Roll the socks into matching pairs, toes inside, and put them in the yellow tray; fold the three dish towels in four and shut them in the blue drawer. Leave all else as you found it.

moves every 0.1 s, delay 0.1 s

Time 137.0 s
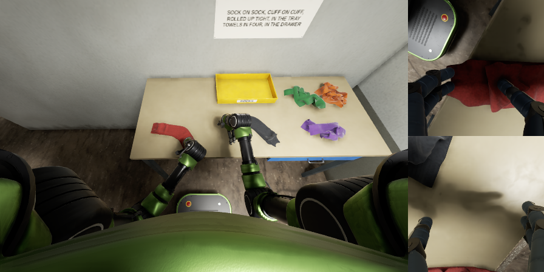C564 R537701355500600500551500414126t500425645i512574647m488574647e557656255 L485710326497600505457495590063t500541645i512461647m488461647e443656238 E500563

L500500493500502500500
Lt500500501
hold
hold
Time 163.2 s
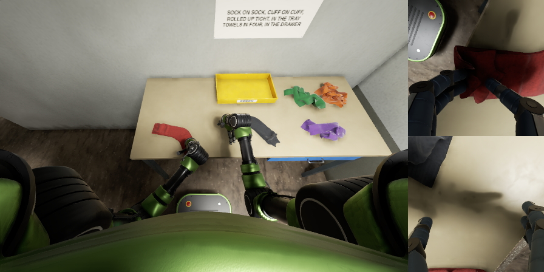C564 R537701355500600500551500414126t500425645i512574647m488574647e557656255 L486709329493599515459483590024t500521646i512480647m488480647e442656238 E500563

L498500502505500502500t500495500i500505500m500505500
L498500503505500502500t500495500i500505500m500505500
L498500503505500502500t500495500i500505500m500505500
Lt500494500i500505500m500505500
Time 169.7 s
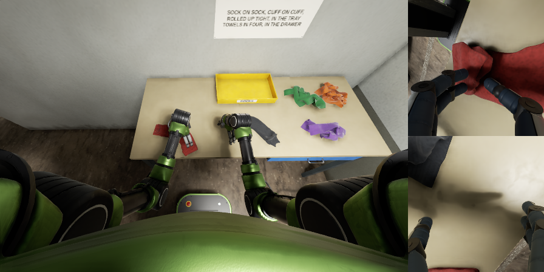C564 R537701355500600500551500414126t500425645i512574647m488574647e557656254 L480706340516593466461538584023t500520645i512480647m488481647e453654263 E500563

L499502500519500509500
L499502500519500509500
L500501500519500509500
L500501499519500509500
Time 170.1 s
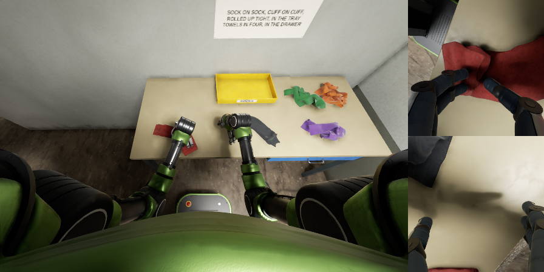C564 R537701355500600500551500414126t500425645i512574647m488574647e557656254 L480706341506599485459516590022t500520646i512480647m488481647e452656254 E500563

L500501499519500509500
L500501499519500508500
L500500499514500506500
L500500499
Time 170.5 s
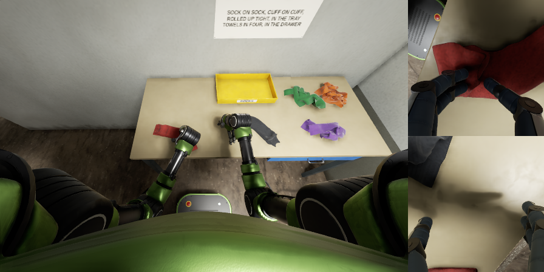C564 R537701355500600500551500414126t500425645i512574647m488574647e557656254 L479707342497600505458494591022t500520646i512480647m488481647e449657247 E500563

hold
hold
hold
hold
L500497499
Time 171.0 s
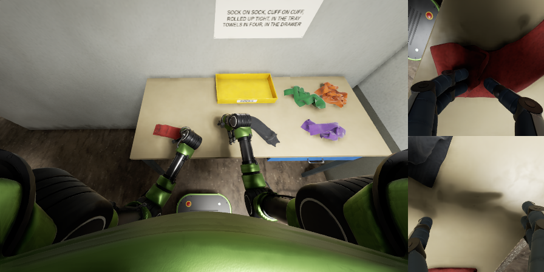C564 R537701355500600500551500414126t500425645i512574647m488574647e557656254 L479707342495599510458489590022t500520646i512480647m488481647e448657245 E500563

L500495499
L500494499
L500493499
L500493499
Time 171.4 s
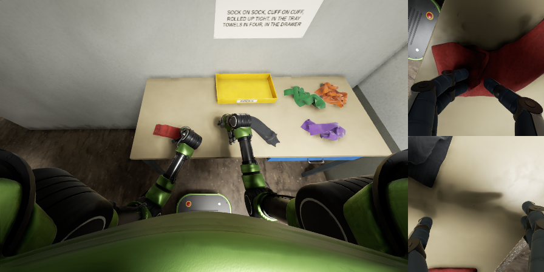C564 R537701355500600500551500414126t500425645i512574647m488574647e557656255 L479706342495599510458489590022t500520646i512480647m488481647e448657245 E500563

L500493499
L500493499
L500493499
hold
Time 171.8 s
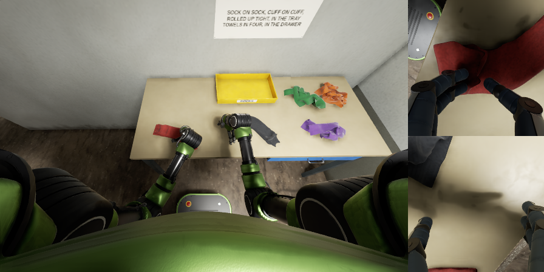C564 R537701355500600500551500414126t500425645i512574647m488574647e557656254 L479704342495599510458489590022t500520646i512480647m488481647e448657245 E500563

hold
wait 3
L500498499
L500496500
L500495500
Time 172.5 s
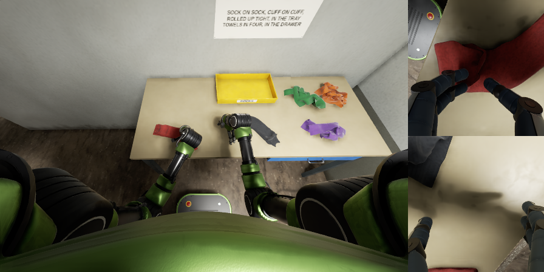C564 R537701355500600500551500414126t500425645i512574647m488574647e557656254 L479703342495599510458489590022t500520646i512480647m488481647e448657245 E500563

L499494500
L499494499
L499494499
hold
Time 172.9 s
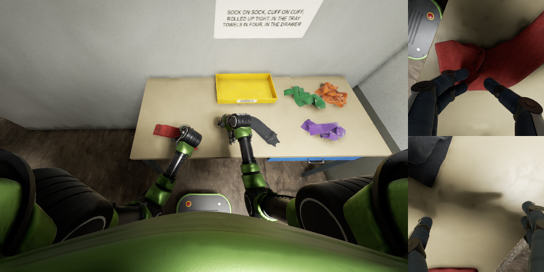C564 R537701355500600500551500414126t500425645i512574647m488574647e557656254 L479701342495599510458489590022t500520646i512480647m488481647e448657245 E500563

hold
hold
hold
L499498494t500504500i500496500m500496500
L499498489499500499500t500512500i500489500m500488500
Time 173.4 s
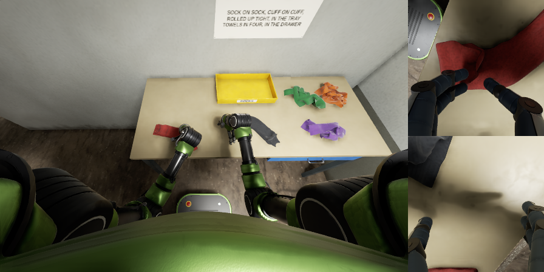C564 R537701355500600500551500414126t500425645i512574647m488574647e557656254 L479700342495599510458489590022t500520646i512480647m488481647e448657245 E500563

L500497485498500499500m500489500
L503497485
L505497486497501499500
L506497486
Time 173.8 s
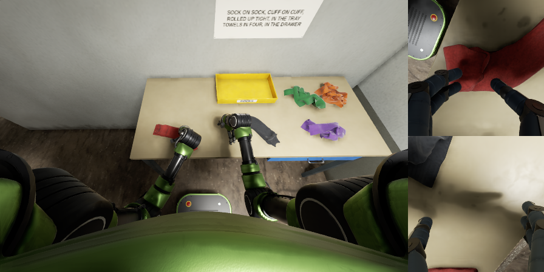C564 R537701355500600500551500414126t500425645i512574647m488574647e557656254 L479700338496600508458491590043t500531646i512471647m488470647e447657243 E500563

L505499487498500499500
L505502487
L505503488
L505504488501500500500
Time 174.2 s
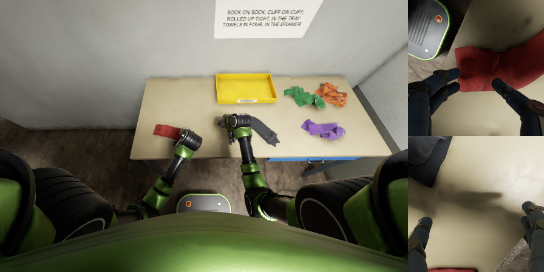C564 R537701355500600500551500414126t500425645i512574647m488574647e557656254 L481699335497600506459493591045t500532646i512470647m488469647e446656242 E500563

L505504488
L505504488
L504503491
hold
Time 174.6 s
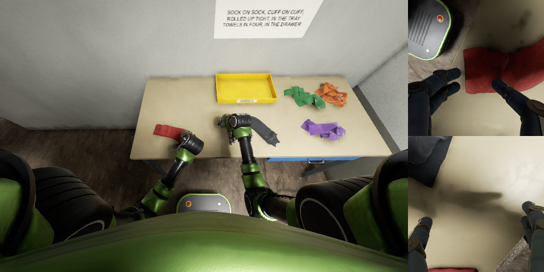C564 R537701355500600500551500414126t500425645i512574647m488574647e557656255 L483701331497600507459492591045t500532646i512470647m488469647e444656240 E500563

hold
hold
hold
L500503499502500501500
L500507499503500502500
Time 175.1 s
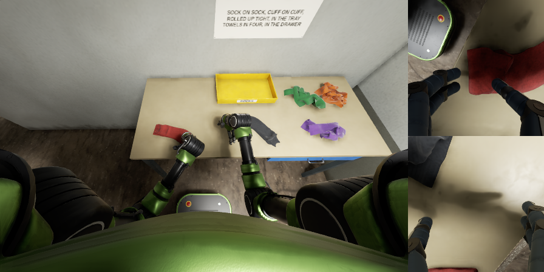C564 R537701355500600500551500414126t500425645i512574647m488574647e557656255 L483701330497600507458492591045t500532646i512470647m488469647e444656239 E500563

L500510498505500502500
L500511498505500502500
L500511498505500502500
L500512498505500502500
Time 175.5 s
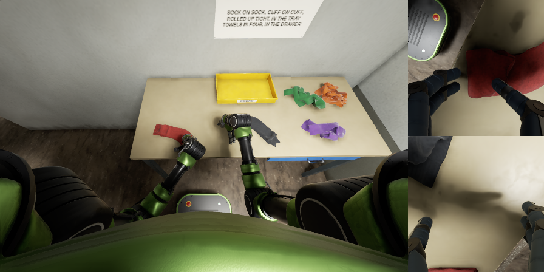C564 R537701355500600500551500414126t500425645i512574647m488574647e557656255 L483704330495599512459487590045t500532646i512470647m488469647e443656238 E500563

L501511498505500502500
L500511498505500502500
L500508499
hold
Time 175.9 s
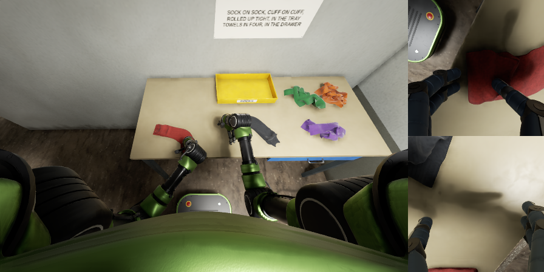C564 R537701355500600500551500414126t500425645i512574647m488574647e557656255 L483708330493598516459482589045t500532646i512470647m488469647e442656237 E500563

hold
hold
hold
L500500499501500501500t500496500i500505500m500505500
L499500500t500495500i500506500
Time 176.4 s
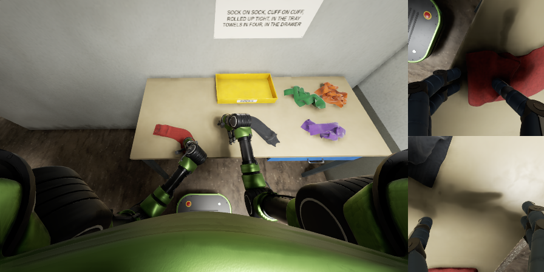C564 R537701355500600500551500414126t500425645i512574647m488574647e557656255 L483709330492598518459481589045t500532646i512470647m488469647e441656236 E500563

L499500501502500501500t500495500m500506500
L499500501503500501500t500495500i500506500m500506500
L499500501503500501500t500495500i500506500m500506500
L499500501503500502500t500495500i500506500m500506500
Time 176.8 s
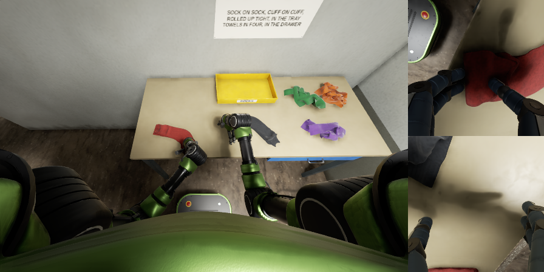C564 R537701355500600500551500414126t500425645i512574647m488574647e557656255 L483709330491598520459478589033t500526646i512476647m488476647e441656236 E500563

L500500500504500502500t500495500i500506500m500506500
L501499498506500502500t500495500i500506500m500506500
L501499496507500503500t500495500i500506500m500506500
L502499495507500503500t500495500i500506500m500506500
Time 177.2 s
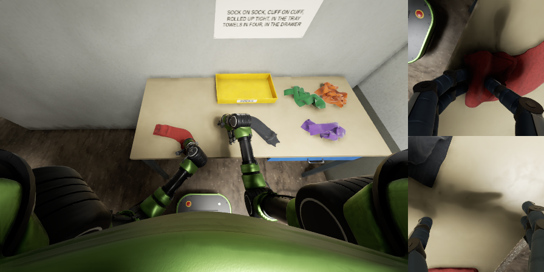C564 R537701355500600500551500414126t500425645i512574647m488574647e557656255 L483709331489596524460473588020t500520646i512483647m488483647e441656236 E500563

L502500495507500503500t500495500i500506500m500506500
L502500495507500503500t500495500i500506500m500506500
L502500495507500503500t500495500i500507500m500506500
L502500495507500503500t500495500i500507500m500506500
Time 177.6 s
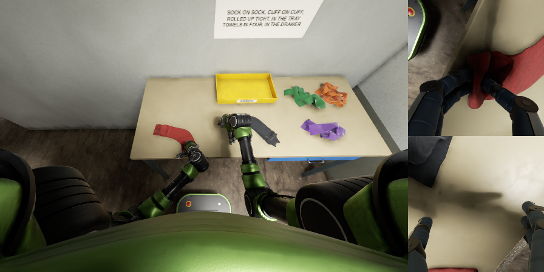C564 R537701355500600500551500414126t500425645i512574647m488574647e557656255 L483709330486594531461466585008t500515646i512490647m488489647e439656235 E500563

L501500495507500503500t500494499i500507499m500506499
L501501495507500503500t500494499i500508499m500507499
L501500496507500503500t500498499m500507499
L502500497506500503500m500507499
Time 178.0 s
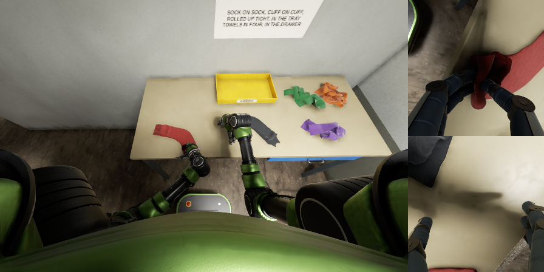C564 R537701355500600500551500414126t500425645i512574647m488574647e557656255 L484709328483591538462458582003t500513647i512494648m488493648e437655235 E500563

L502500497506500503500t500488495i500510495m500509496
L502500497506500503500t500478490i500516491m500514492
Lt500471485i500521488m500519489
L500499498
